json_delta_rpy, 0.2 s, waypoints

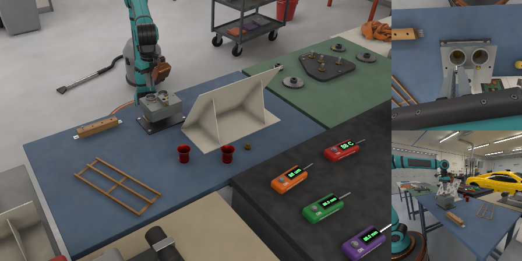R 526 19 194, 1 -1 -100, -57 82 -1, 8. Base. Camera 1912 -6 1030, -77 12 -62, 16 99 0

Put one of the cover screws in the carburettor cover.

{"arm": {"position": {"x": -11.8, "y": 79.9, "z": -5.0}, "rotation": {"roll": 0.9, "pitch": 0.5, "yaw": 22.5}, "grip": 0.00}, "base": {"forward": 0.0, "left": -0.2, "turn_left": 0.0}}
